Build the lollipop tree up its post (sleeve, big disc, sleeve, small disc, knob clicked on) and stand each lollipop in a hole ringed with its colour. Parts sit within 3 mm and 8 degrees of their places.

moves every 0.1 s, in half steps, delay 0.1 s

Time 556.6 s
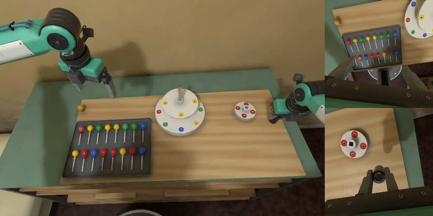C557 R602662343502597522600499495026e601582241 L442612341500600500595500468110e351571327

R453474506
R424460512
R405454514e480466525
R394450515e475462532
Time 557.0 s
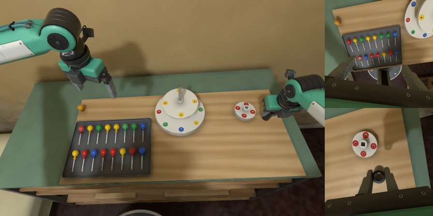C557 R594658345502597523600499495026e600580243 L442612341500600500595500468110e350571327

R392450516e472468536
R392452516e470472537
R394452515e467470539
R396452514e462466542
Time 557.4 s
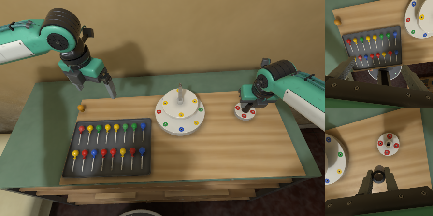C557 R569647349502597523600499495026e594572249 L442612341500600500595500468110e350571327

R394450515e459466541
R394450515e455468543
R394450515503498501500e452470545
R394452515e449470544
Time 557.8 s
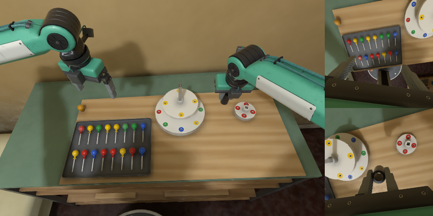C557 R548637353502597523600499495026e586565257 L442612341500600500595500468110e350571327

R394452515e446472546
R395452517500500500500e439474547
R400454517e437478547
R404460521e436482545
